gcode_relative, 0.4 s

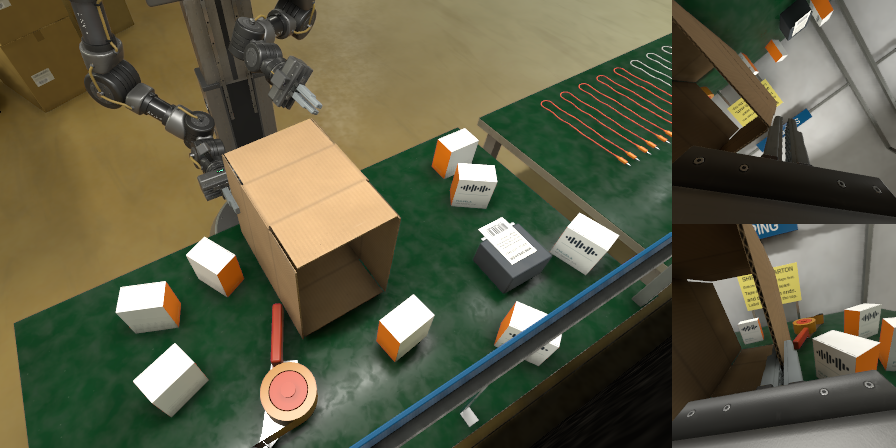R 460 -143 140, 100 9 1, 9 -99 3, 3. L 373 92 281, 96 25 -13, -6 64 76, 6. Base. Camera 1120 -187 875, -56 24 -79, 42 91 -2

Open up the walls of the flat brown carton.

T1 G91 G1 X0.0 Y0.0 Z0.0 A0.0 B0.0 C0.0 S0.0
T2 G91 G1 X-12.1 Y-8.3 Z-45.3 A-15.3 B-5.0 C-0.8 S67.7
